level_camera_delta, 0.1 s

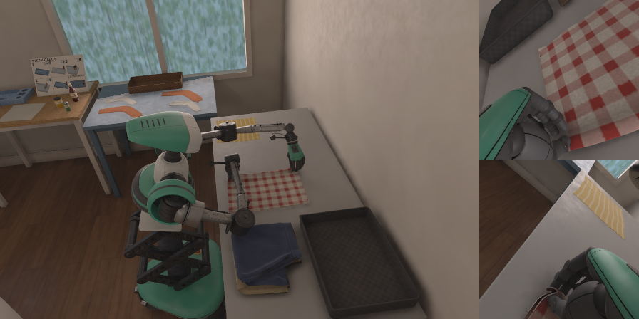R -123 1145 1300, 0 100 -1, -11 1 99, 5, tips 15 39 122, 21 59 125, 4 60 125, -12 57 121, -28 60 109. L 216 1143 1346, -2 100 8, -27 -9 96, 6, tips 16 -39 122, 21 -60 125, 4 -61 125, -13 -61 122, -28 -61 110. Base. Camera 1173, -4 62 78, 100 6 0

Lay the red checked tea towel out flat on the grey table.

R500484502499503500521t500484502i500510500m500508500r500508500l499510500 L499486502496497499522t499516502i500490501m500491501r500492500l501492500 B500500500
